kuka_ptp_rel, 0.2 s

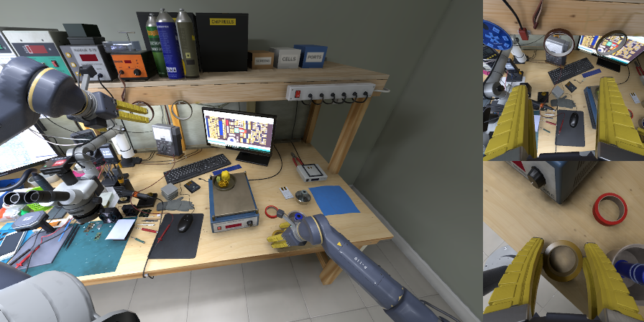R joints 36 23 -60 101 -157 79 -26, 546 18 23, 24 50 -84, 90 -44 0, 69. L joints 142 94 -111 133 -149 105 -147, 469 561 515, 74 29 -61, 46 -88 15, 110. Camera 102 29 740, 76 27 -59, 34 -94 0

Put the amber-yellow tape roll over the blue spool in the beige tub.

R: PTP_REL {A1 1.48, A2 0.43, A3 0.02, A4 2.32, A5 -0.47, A6 2.62, A7 1.67}
R: GRIP(59.8)
